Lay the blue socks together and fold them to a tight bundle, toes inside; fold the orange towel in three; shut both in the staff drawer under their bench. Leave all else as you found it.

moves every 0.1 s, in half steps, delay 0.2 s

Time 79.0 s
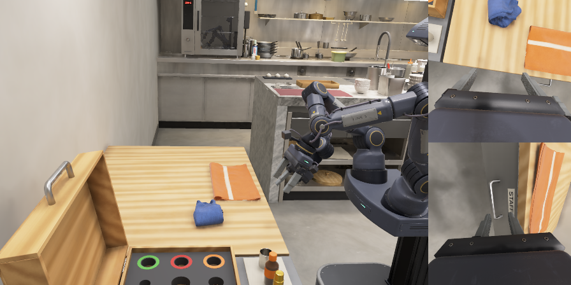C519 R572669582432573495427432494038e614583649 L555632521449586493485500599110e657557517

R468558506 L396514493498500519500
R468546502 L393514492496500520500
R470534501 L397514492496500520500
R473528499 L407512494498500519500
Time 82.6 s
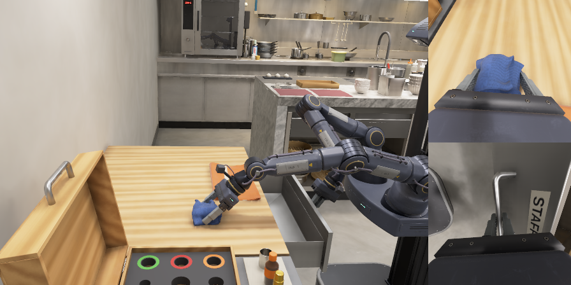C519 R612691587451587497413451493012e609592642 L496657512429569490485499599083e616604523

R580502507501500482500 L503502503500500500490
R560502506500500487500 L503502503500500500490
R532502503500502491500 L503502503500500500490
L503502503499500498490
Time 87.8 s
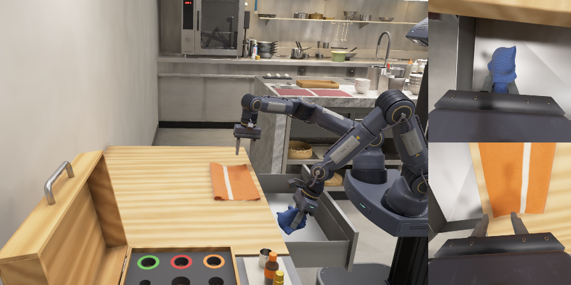C519 R537642615492600499401492493050e608597657 L578682535463593497492500600022e645562524

R502498499 L491566500
L492556502
L494546501
L496526500
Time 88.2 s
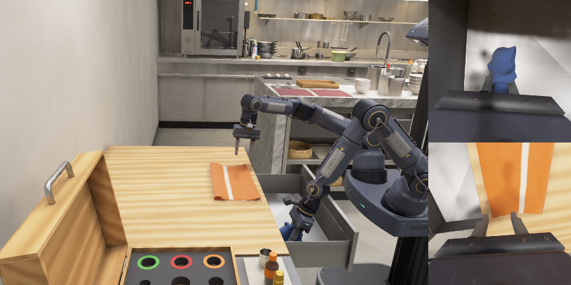C519 R536642615491600500401491493050e607597656 L575700535463593497492500600022e630573536

hold
hold
hold
L503500501499500498500
L503500501499500498540
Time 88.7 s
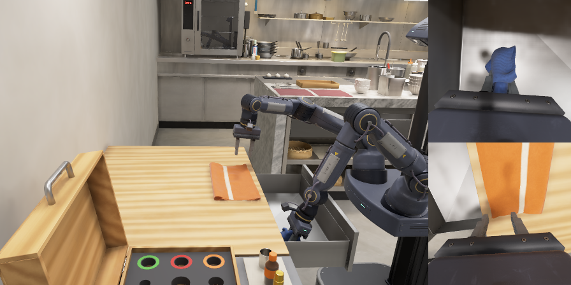C519 R536642615491600500401491493050e607597656 L574703535462592497493500600022e627576539

L502502499500500500540
L502502499500500500540
L504500500500500500540
L503500501500500500540
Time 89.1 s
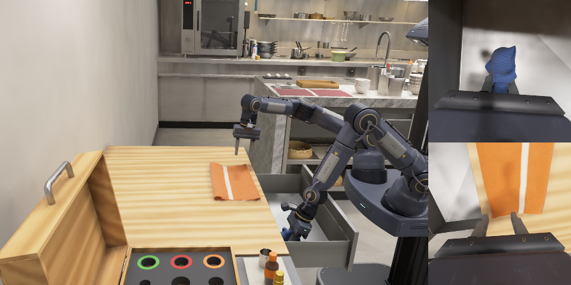C519 R536642615491600500401491493050e607598656 L574703535462593497492500600022e627576539

L503500501500502500540
L502498499500502500535
hold
hold
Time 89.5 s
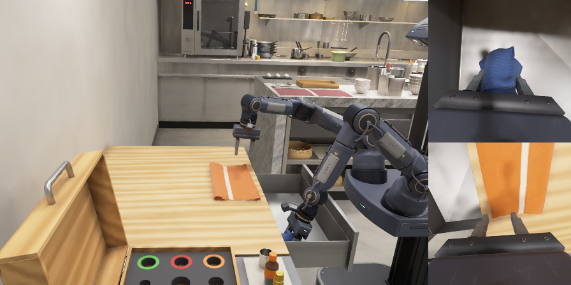C519 R536642615491600500401491493050e607597656 L575703535462593497493500600078e627576539

hold
hold
hold
L507486501
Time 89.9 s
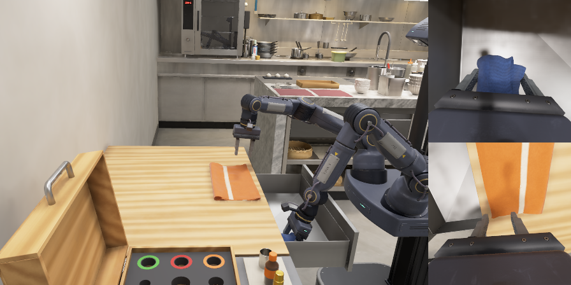C519 R536642615491600500401491493050e607597656 L575703535462593497493500600092e627576539

L516464501
L523440503
L528422503499502498500
L524412504500506496500
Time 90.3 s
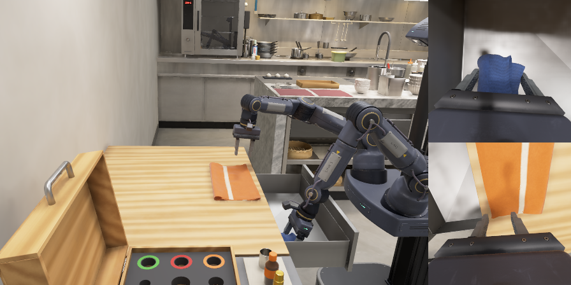C519 R536642615491600500401491493050e607597656 L576700535462593497493500600092e630573538

L515406504499512494500
L502398505498516492500
L494396507499520489500
L489394509499526487500
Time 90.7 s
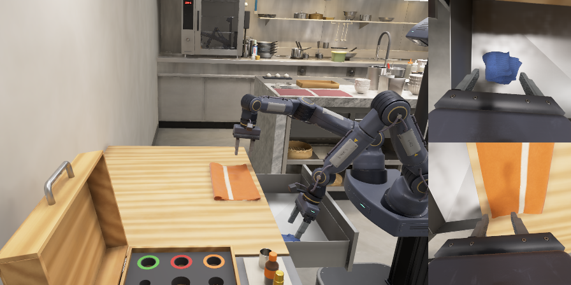C519 R536642615491600500401491493050e607598656 L580681536464593499497501600092e645562524

L485394511498530486500
L474402516496538486500
L457408522492554486500
L441430525488566488500
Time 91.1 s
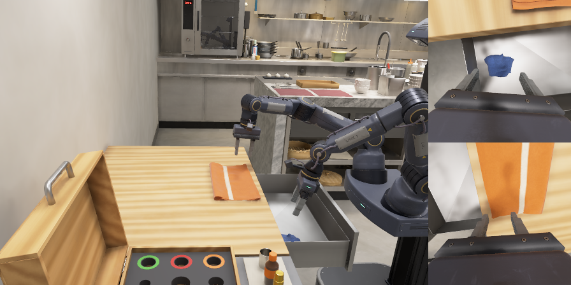C519 R536642615491600500401491493050e607598656 L578659538473596503515502599092e656559515

L428456531487574491500
L421476534486580493500
L420490532484580494500
L422496531483578497500
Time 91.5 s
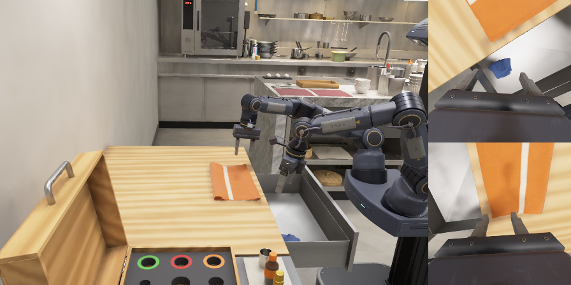C519 R536642615491600500401491493050e607598656 L564643544485599505565506576092e643567516

L420498532486578498500
L431498527488570497500
L448498521488554499500
L469498514492532502500
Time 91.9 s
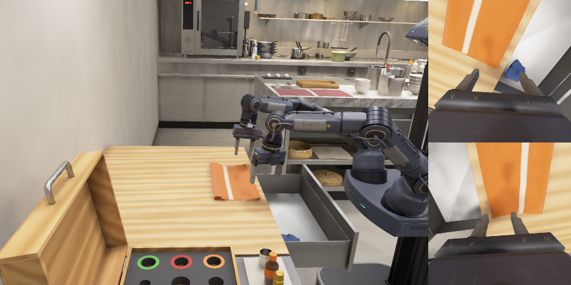C519 R536642615491600500401491493050e607597656 L549642549490599502594508534092e629578523

L485498507496514502500
hold
L502498499
hold
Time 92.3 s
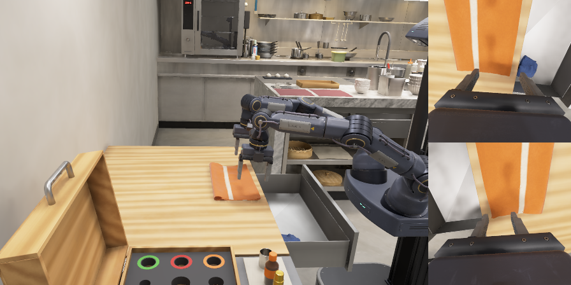C519 R536642615491600500401491493050e607597656 L541642552492600499599508507092e622586532

hold
hold
L502498499
hold
L502498499
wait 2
L502498499500500500460
L502498499500500500460
L503498501500500500460
hold
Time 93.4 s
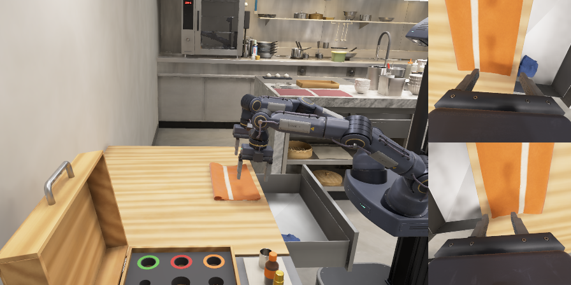C519 R536642615491600500401491493050e607597656 L540642552491600499599509507092e621586532

L504498500500500500471
hold
hold
L502500499
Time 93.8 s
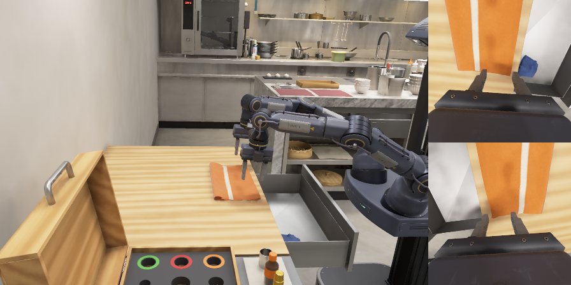C519 R536642615491600500401491493050e607597656 L541642552492600499599508507052e621586532

R503508501 L506510499
R506528504500496500500 L514526498500498500500
R509544505 L518540496500496500500
R509552505500496500500 L518552496500494500500e503506472
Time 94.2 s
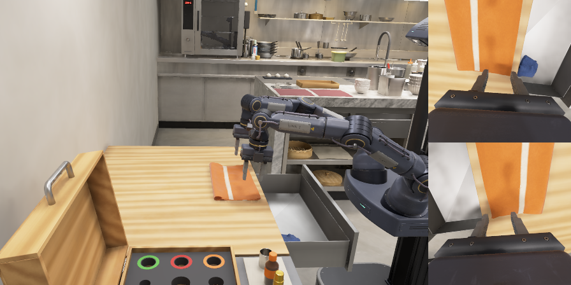C519 R536643615491600500401491493050e607598656 L541643552492600499599508507050e622586531

R505550502500496500500 L514552498
R504542500 L508542498
R504534500e494524507 L504534500
R503528501 L502530499
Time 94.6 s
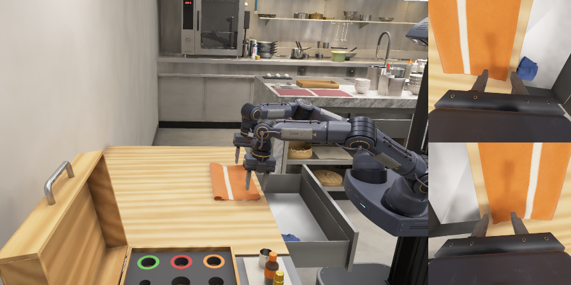C519 R537654616491600500401491490050e607602661 L544654551492600499599508510050e623586526

R501520502 L502522499
R502510499 L502508499
hold
R502510499500500500500
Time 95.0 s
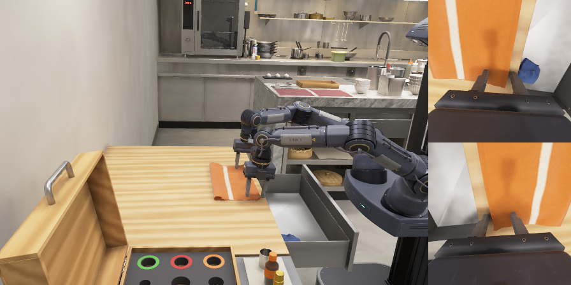C519 R538659616491600499401491490050e606604662 L544659551492600499599508510050e622588525

hold
R500510500500500500460 L502508499501500502460
R500510500500500500460 L500508500499500503460
R500510500501500502460 L500508500498500501460
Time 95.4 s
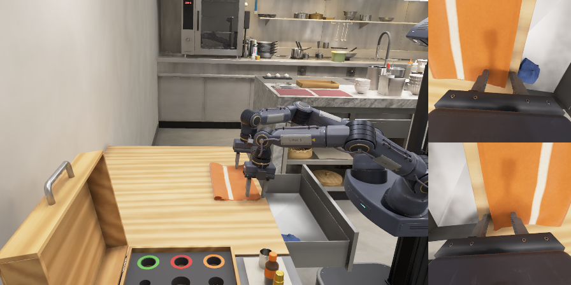C519 R538659616492600499401492490050e606604662 L544659551492600499599508510050e622588525

hold
R496508500499500503490 L495506498502500504460
R498508501498500501490 L497506497501500502490
R500508500501500502490 L502506499500500500493
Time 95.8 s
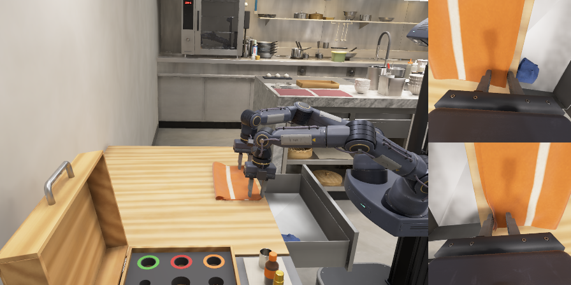C519 R538659616492600499401492490025e606604662 L544659551492600499599508510022e622588525

R500508500501500502490 L503508503500500500495
R500508500500500500490
R501508502500500500492 L502506499
R501508502500500500492 L504508500499500498500
